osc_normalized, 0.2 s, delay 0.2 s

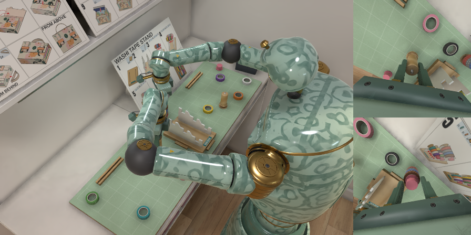R 601 -41 111, 0 0 -100, 80 -60 0, 44. L 500 141 103, -1 0 -100, 35 -94 -1, 28. Base. Camera 36 753 1048, 36 -58 -73, -85 -53 0

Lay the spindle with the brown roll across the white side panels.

[-0.002, -0.001, 0.009, 0.238, -0.148, 0.214, 0.20, 0.000, 0.000, 0.000, 0.000, 0.000, 0.000, 1.00, 0.000, 0.000, 0.000]
